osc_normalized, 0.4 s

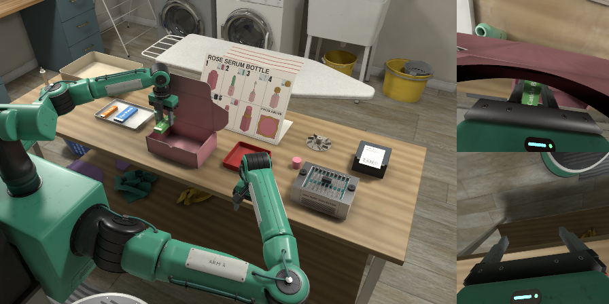R 463 -433 79, 0 0 -100, 0 100 0, 110. L 712 67 121, -1 -1 -100, 0 -100 1, 35. Base. Camera -312 -745 1045, 68 35 -65, 46 -89 -1

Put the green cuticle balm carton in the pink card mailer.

[0.000, 0.000, 0.000, 0.000, 0.000, 0.000, -1.00, 0.022, -0.558, -0.026, 0.000, 0.000, 0.000, 0.42, 0.000, 0.000, 0.000]
